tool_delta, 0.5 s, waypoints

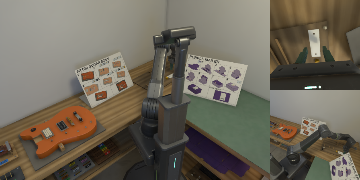R 304 944 1587, -1 100 -1, 63 0 -78, 48. Base. Camera 1869, -2 59 81, 100 4 0

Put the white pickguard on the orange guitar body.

R498500545500501500500
